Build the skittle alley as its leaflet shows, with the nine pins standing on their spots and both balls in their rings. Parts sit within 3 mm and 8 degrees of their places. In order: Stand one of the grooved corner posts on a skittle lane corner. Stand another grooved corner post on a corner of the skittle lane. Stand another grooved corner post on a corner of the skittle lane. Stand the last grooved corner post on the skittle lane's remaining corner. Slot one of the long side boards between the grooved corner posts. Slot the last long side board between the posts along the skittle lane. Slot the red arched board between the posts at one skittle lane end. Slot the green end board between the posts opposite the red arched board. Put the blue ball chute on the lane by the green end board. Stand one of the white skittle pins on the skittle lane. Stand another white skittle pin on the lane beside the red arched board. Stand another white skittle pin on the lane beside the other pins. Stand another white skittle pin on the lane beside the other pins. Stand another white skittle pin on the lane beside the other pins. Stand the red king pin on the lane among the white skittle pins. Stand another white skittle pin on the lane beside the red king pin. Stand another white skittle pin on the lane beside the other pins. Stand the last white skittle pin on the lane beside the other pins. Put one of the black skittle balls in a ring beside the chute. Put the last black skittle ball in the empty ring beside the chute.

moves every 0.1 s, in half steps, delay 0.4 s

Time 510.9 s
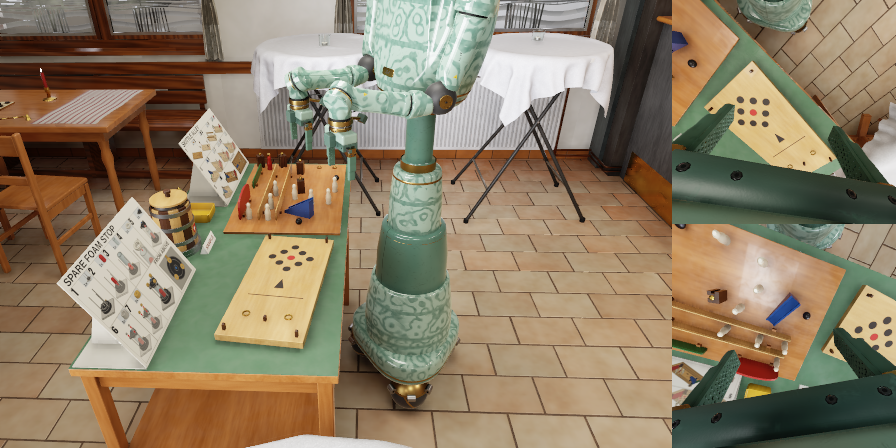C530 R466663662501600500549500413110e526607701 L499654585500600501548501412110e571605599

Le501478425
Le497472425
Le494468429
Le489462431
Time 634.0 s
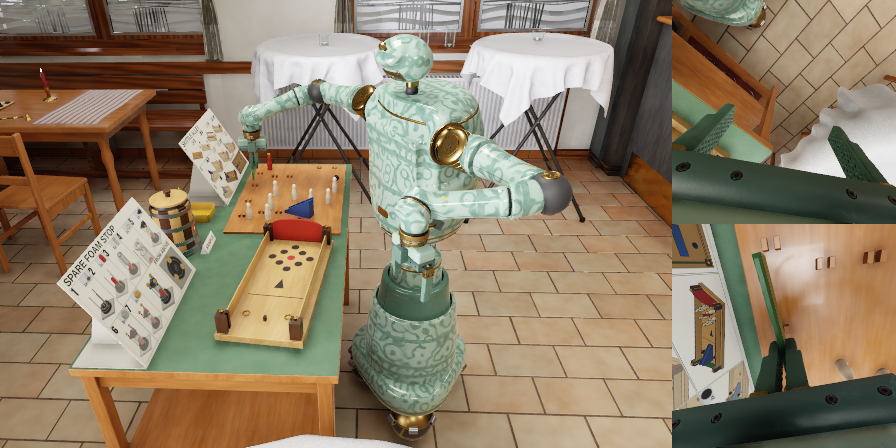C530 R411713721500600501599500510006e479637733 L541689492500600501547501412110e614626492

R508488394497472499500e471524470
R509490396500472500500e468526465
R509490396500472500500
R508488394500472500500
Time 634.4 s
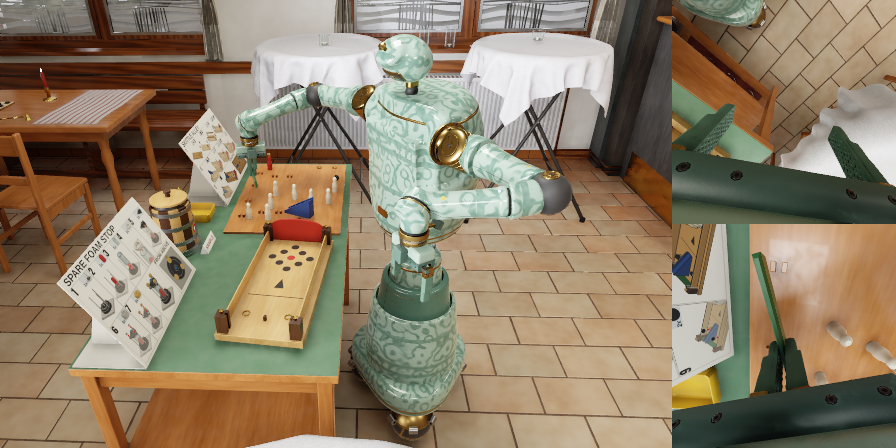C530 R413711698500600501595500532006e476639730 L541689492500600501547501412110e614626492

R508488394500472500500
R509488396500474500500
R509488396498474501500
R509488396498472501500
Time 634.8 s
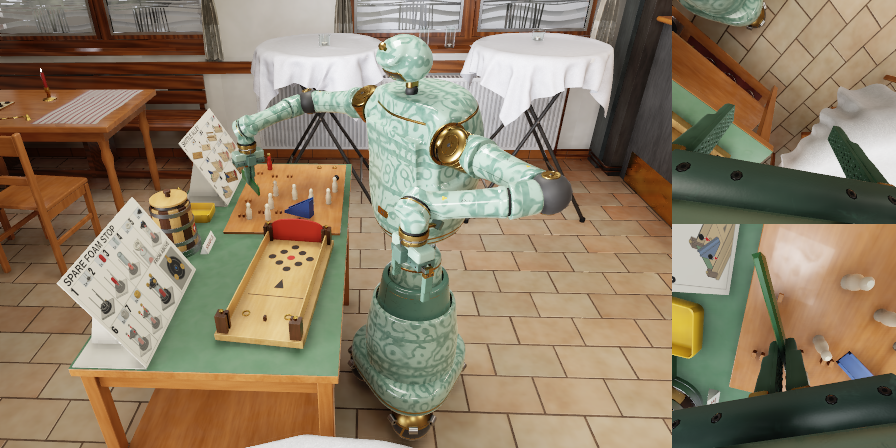C530 R414709675500600500586500551006e468644722 L541689492500600501547501412110e614626492

R509488396500472500500
R509490396500472500500
R509492396500472500500
R509494396500472500500
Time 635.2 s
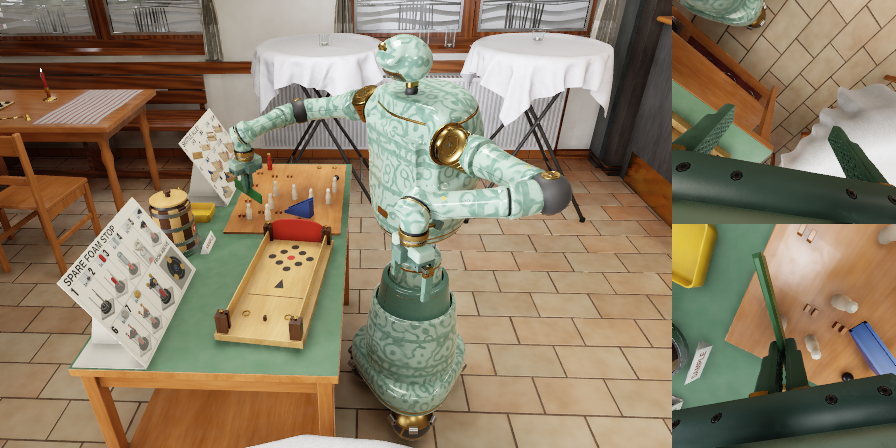C530 R416706652500600500573500568006e460649710 L541689492500600501547501412110e614626492

R508496394498472501500
R508498394498472501500
R509498396498472501500
R509500396499472503500
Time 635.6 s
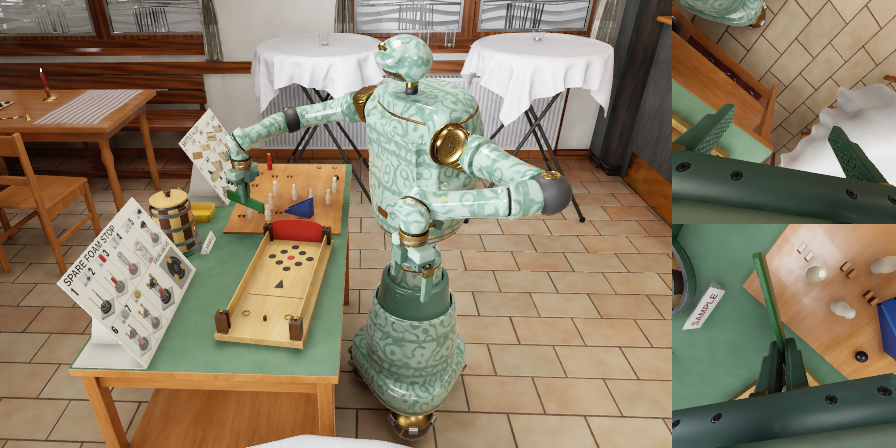C530 R418704629500600500557500582006e453652692 L541689492500600501547501412110e614626492

R509500396499474503500
R508500403498476501500
R505498416498478501500
R505498436499482503500
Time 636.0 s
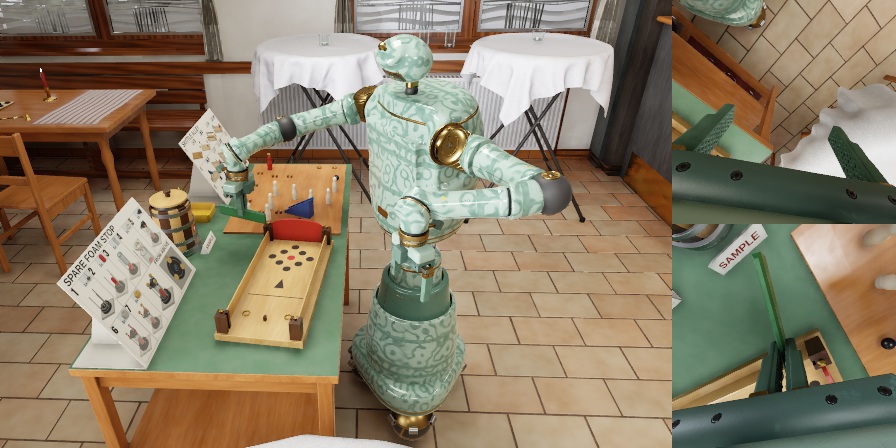C530 R419704606501600500538500593006e450653671 L541689492500600501547501412110e614626492

R504498455499488503500
R500498478498494501500
hold
R499500503
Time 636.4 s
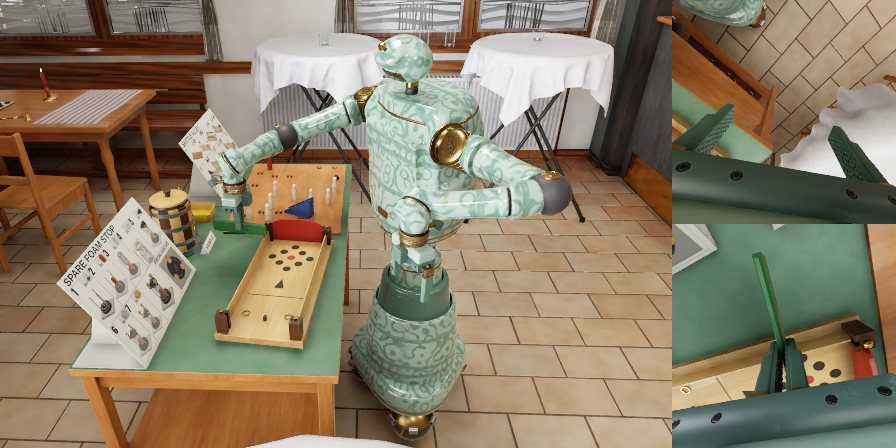C530 R421704584501600500520500598006e452652650 L541689491500600501547501412110e614626492

hold
hold
hold
B500502500
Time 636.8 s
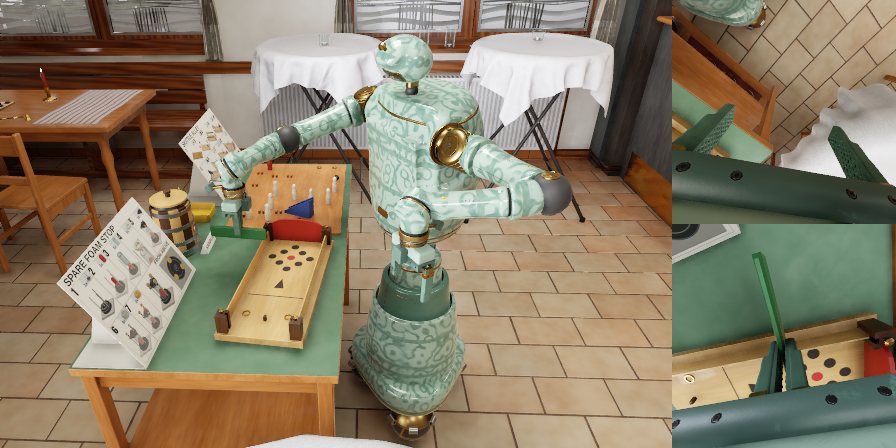C530 R421704578500600500514500599006e454651643 L541689491500600501547501411110e614626492

B501508500
B503516500
B505525500
B506533500
B507540499
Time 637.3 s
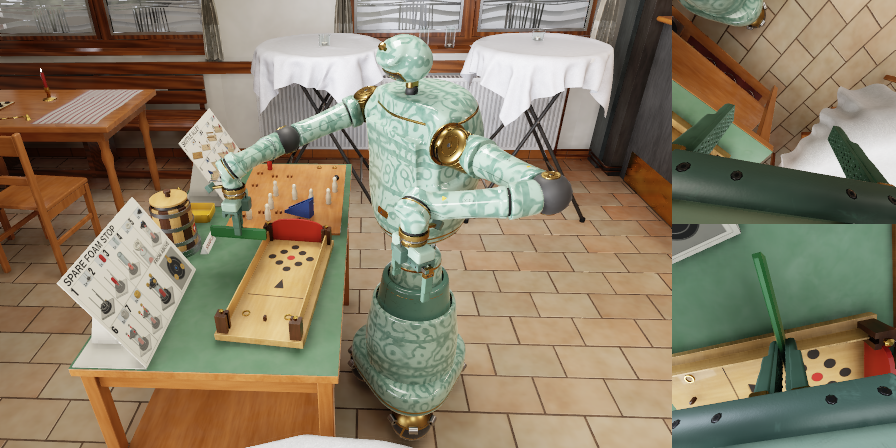C530 R421704578500600499514501599006e454651643 L541689491500600501547501412110e614626491

B509546499
B510551500
B510554500
B510557500
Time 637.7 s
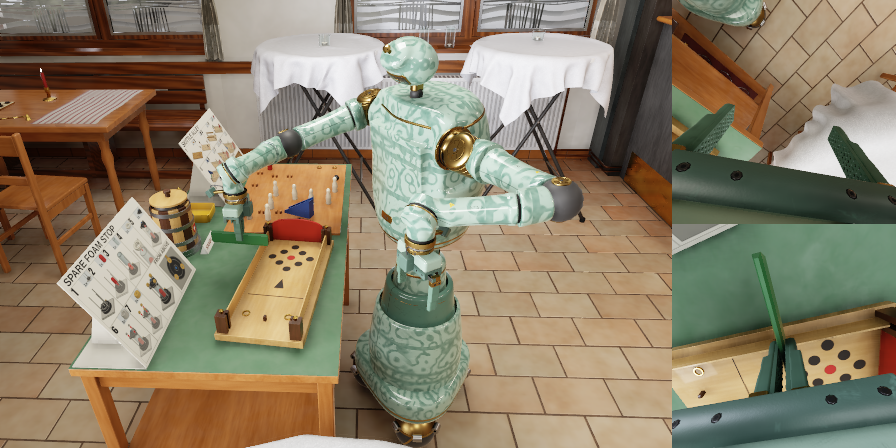C530 R425704568500600499514501599006e458651633 L544689481500600501547501412110e617626481

B510559500
B511559499
B511557499
B510554500
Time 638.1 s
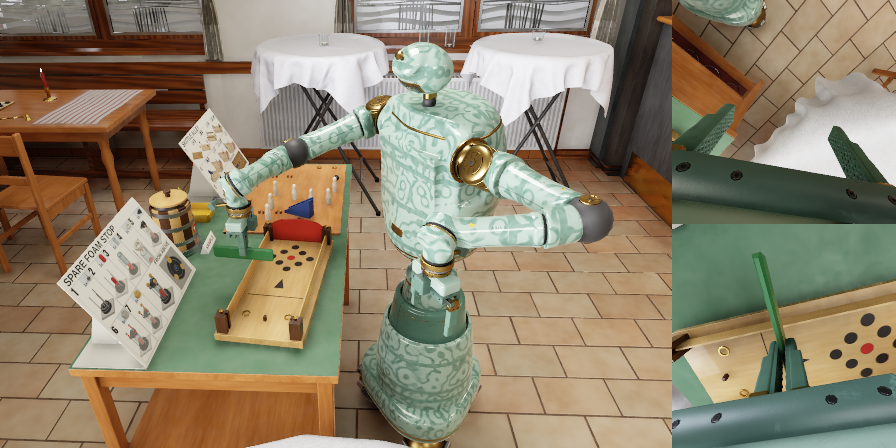C530 R431704547500600499514501599006e464651612 L551689460500600501546501411110e623626460

B509549500
R502498504500500500500 B508545500
B507539500
B505531500
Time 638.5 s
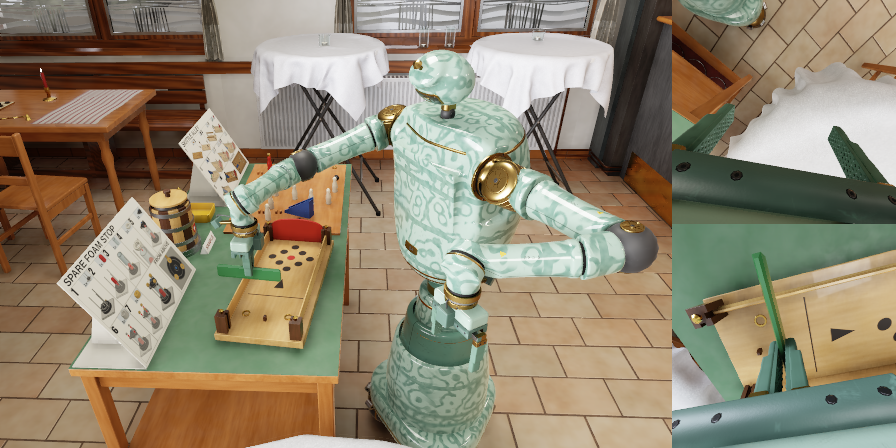C530 R439704522500600500514500599006e472651587 L558689435500600501546501411110e631626435

B504523500
B503514500
hold
hold
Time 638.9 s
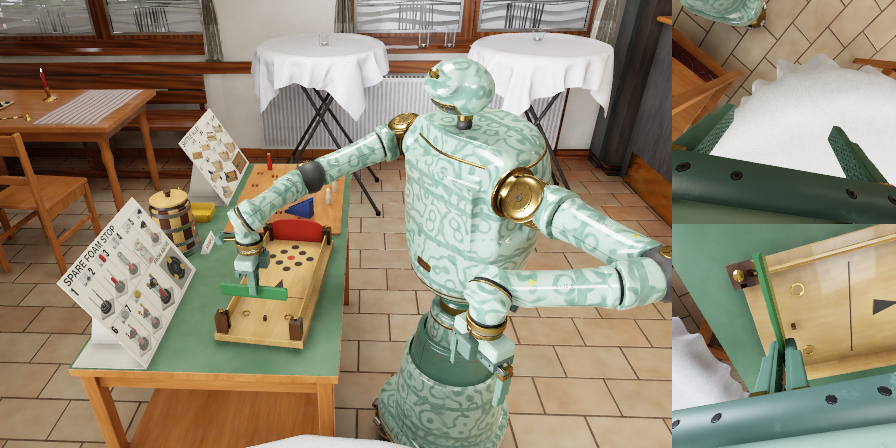C530 R445704503500600500514500599006e478651568 L565689416500600501546501411110e637626416

hold
hold
hold
hold
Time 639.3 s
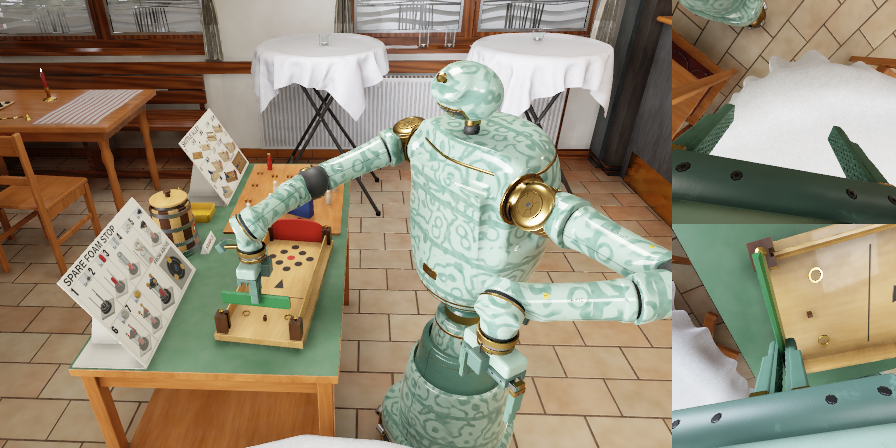C530 R447704496500600500514500599006e480651561 L567689409500600501546501411110e639626409

hold
R503508496
R505516493
R503518494
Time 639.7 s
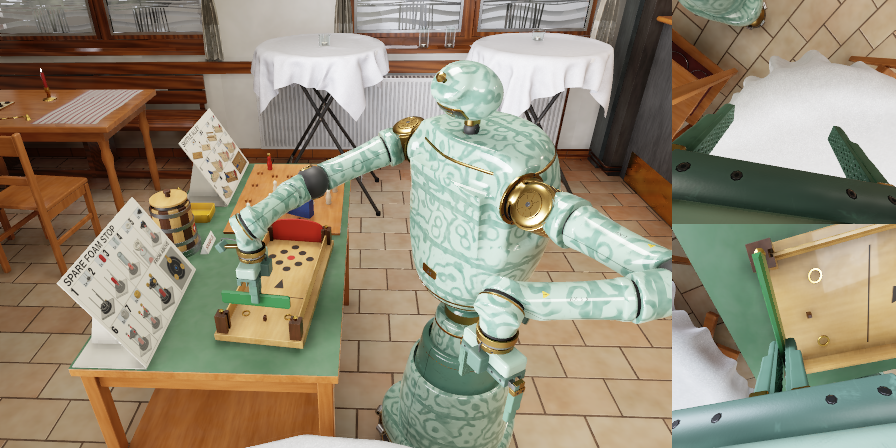C530 R447704497500600500514500599006e480651561 L567689409500600501546501411110e639626409

R501514497
R501508502
hold
hold
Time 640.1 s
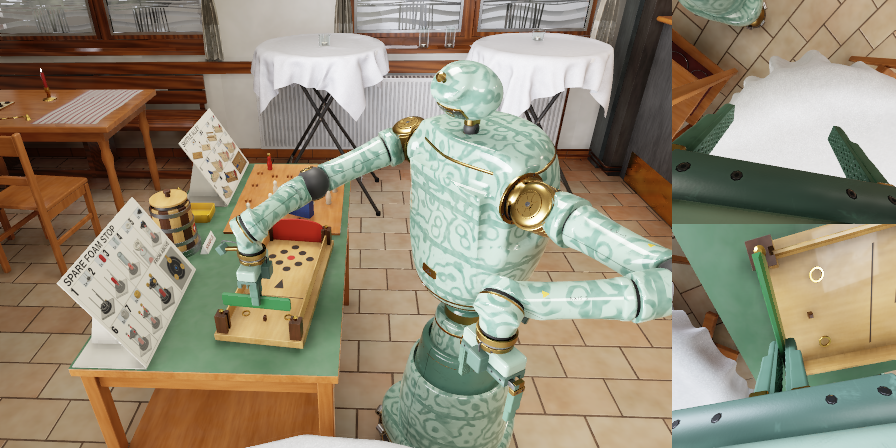C530 R447706496500600500514500599006e481652561 L567689409500600501546501411110e639626409

hold
R502510499
R501522497
R501526497
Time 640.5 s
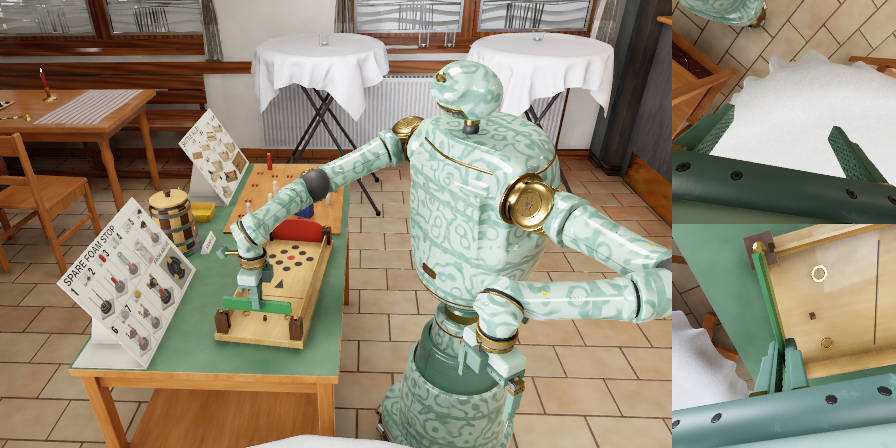C530 R448708496500600500514500599006e481653560 L566689409500600501546501411110e639626409

R500522500
R501512502
R501504502
hold
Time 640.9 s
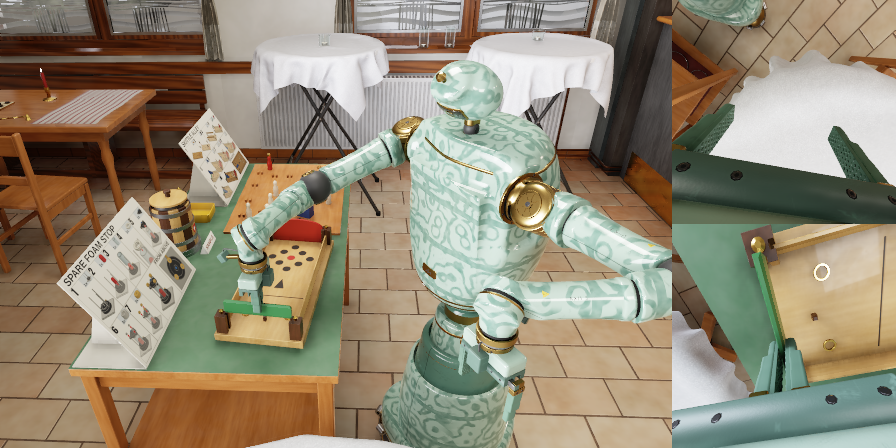C530 R448711495500600500514500599006e482654559 L567689409500600501546501411110e639626409

hold
R500520500
R500542500
R502548499
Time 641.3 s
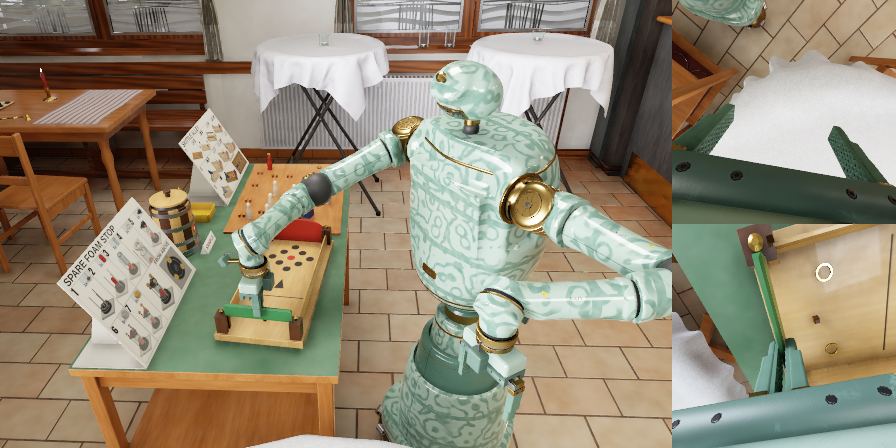C530 R448714495500600500514500599006e482656559 L566689409500600501546501411110e639626409

R500540500
R501532502
R500520500
R500510500
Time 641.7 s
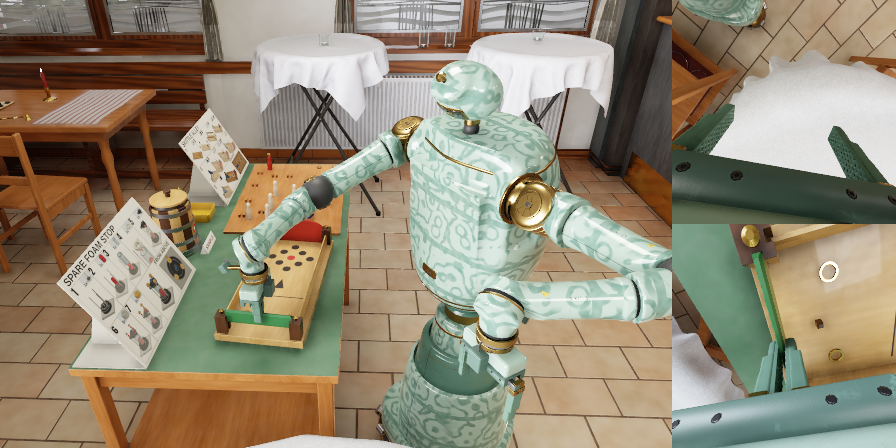C530 R448720495500600500514500599006e484658558 L566689409500600501546501411110e639626409

hold
hold
R501502502501500502540
R501502502501500502540
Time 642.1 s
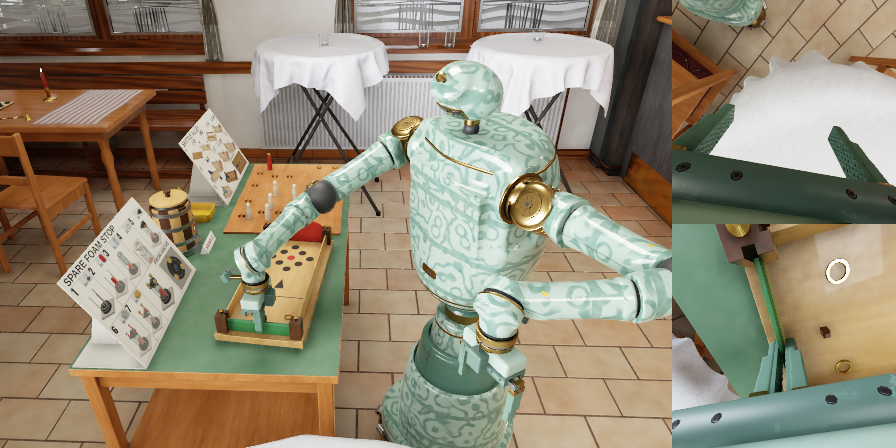C530 R448726495500600500514500599006e486660556 L567689409500600501546501411110e639626409

R501502502501500502540
R500498500500500500513
hold
hold
R500488504
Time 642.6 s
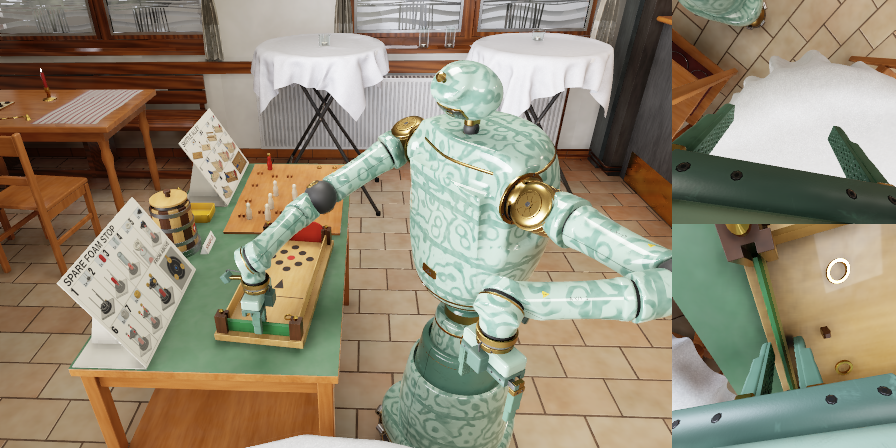C530 R448726495500600500514500599039e486660556 L567689409500600501546501411110e639626409

R501464511
R505450531500502500500
R509450563500504500500
R509462590500504500500
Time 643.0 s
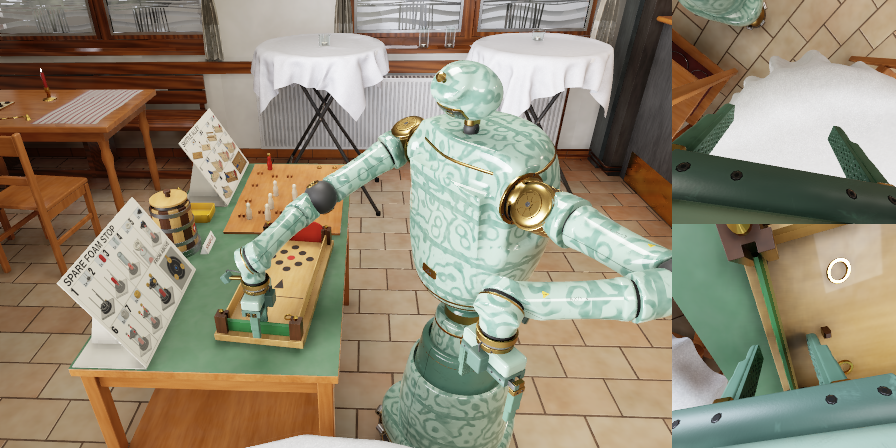C530 R448726495500600500514500599052e486660556 L567689409500600501546501411110e639626409

R511476603499506498500
R514484608501506497500
R514486608501506497500
R513486611502506499500
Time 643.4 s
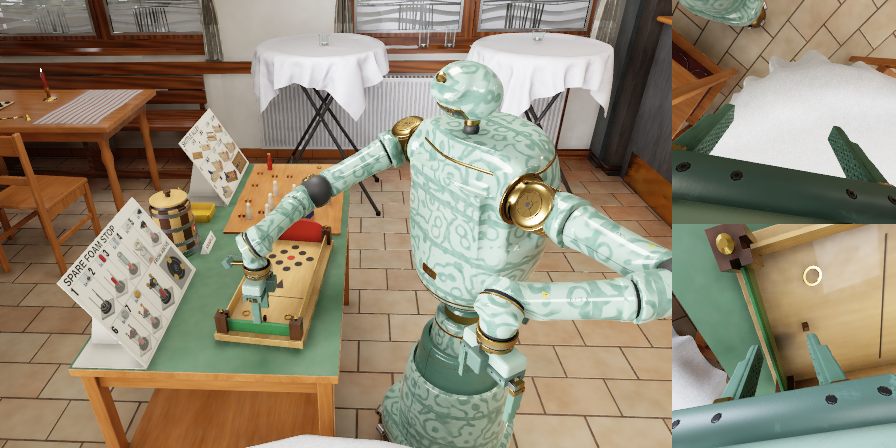C530 R449717502499600500515500599052e481660568 L567689409500600501546501411110e639626409

R513488611502506499500
R513488611501506497500
R512486609501506497500
R512486609501506497500
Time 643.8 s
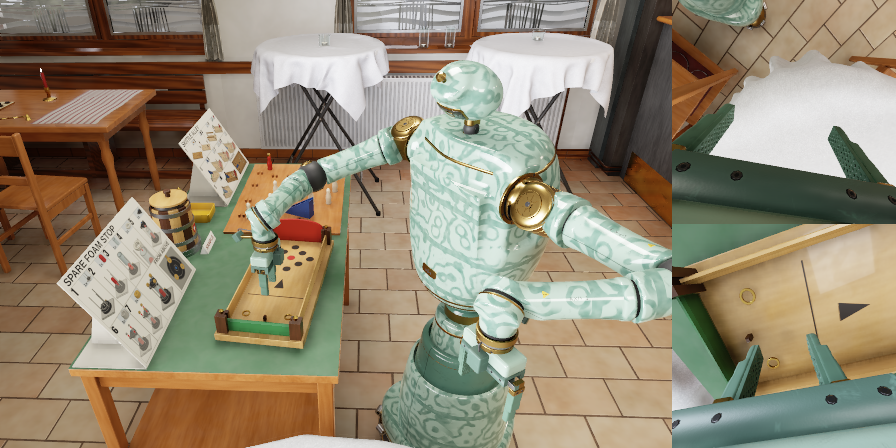C530 R451713525499600499519501598052e478660593 L566689409500600501546501411110e639626409

R513486611501506497500
R513486611502506499500
R512486609502506499500
R512488609502506499500
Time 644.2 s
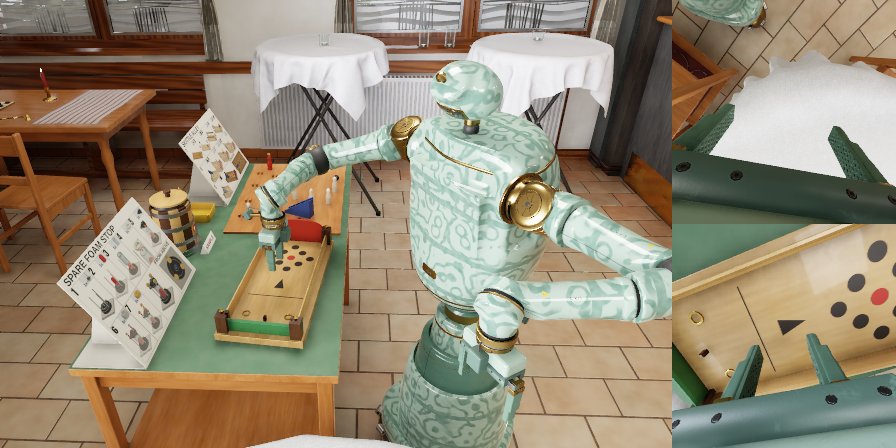C530 R453710549499600499524501597052e482656616 L566689409500600501546501411110e639626409

R513486611501506497500
R513486611501506497500
R513490606500506500500
R512492609500506500500
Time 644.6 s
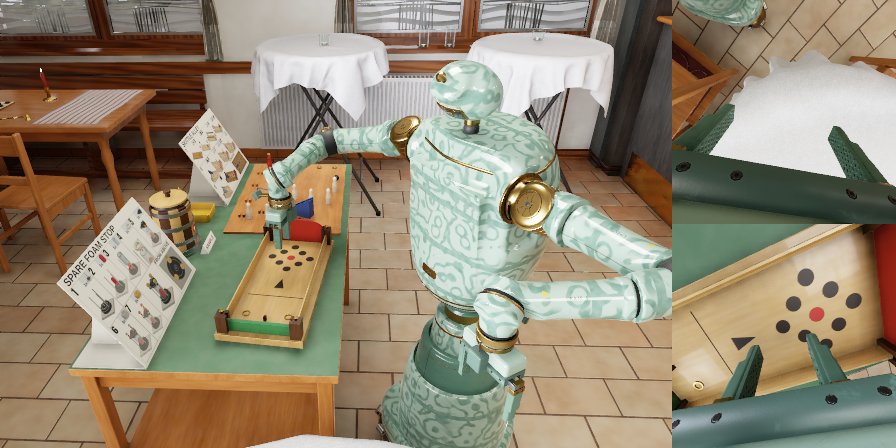C530 R456707572499600500528500596052e492649636 L567689410500600501546501411110e639626409

R512494609500506500500
R512496609502506499500
R512498609502506499500e553448524
R513498611500506500500e550456519
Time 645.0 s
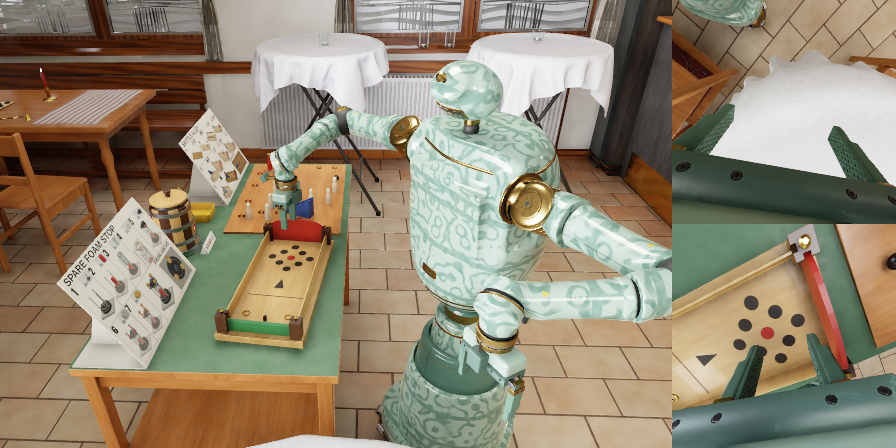C530 R459705596500600500533500594052e505636651 L567689410500600501546501411110e639626409

R512498609500506500500e546462514
R512498609500506500500e540470511
R514496608500506500500
R513504602
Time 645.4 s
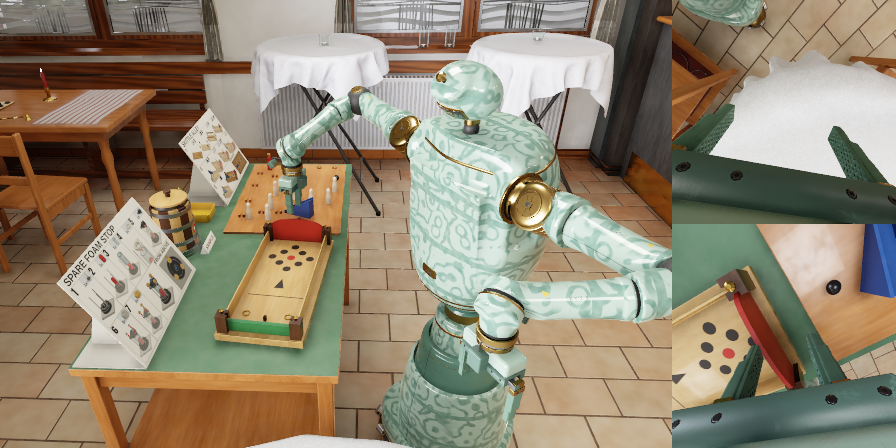C530 R461704620500600500537500593052e517622658 L567689410500600501546501411110e639626409

R511518589502504499500
R507528564
R503534537
R501528515501502502500
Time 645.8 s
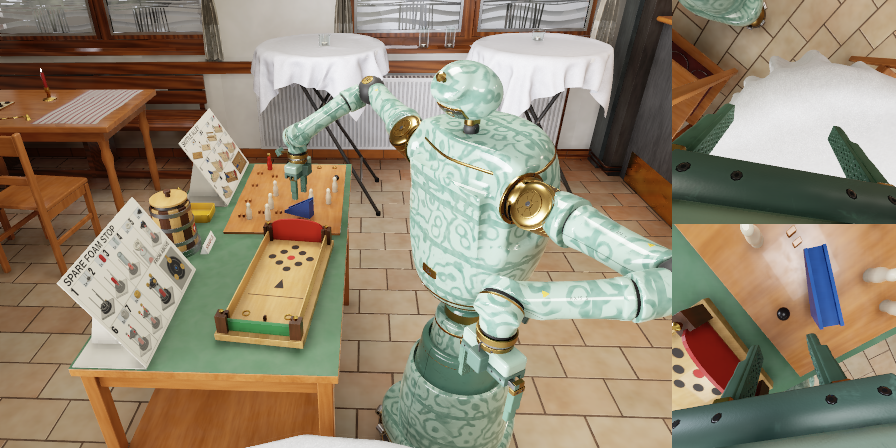C530 R464703644500600499541501591052e527615661 L566689409500600501546501411110e639626409

hold
hold
hold
hold
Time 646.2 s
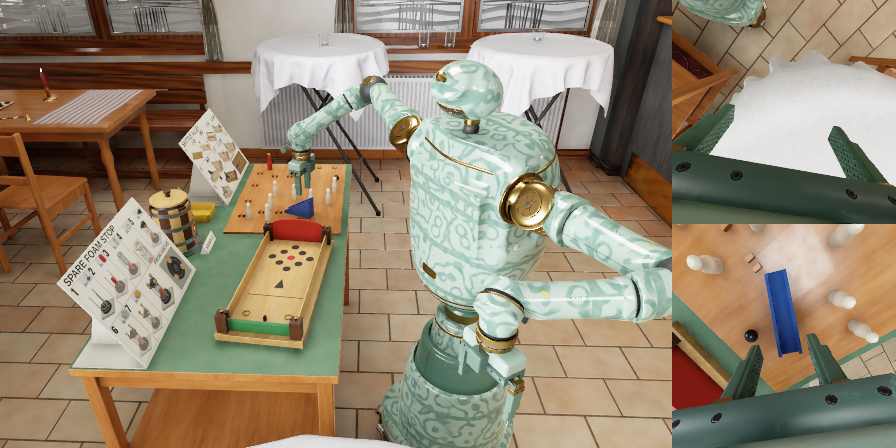C530 R465709659501600500543500590052e527616661 L567689410500600501546501411110e639626409

R497514499
R497530499
R497550499
R499562498
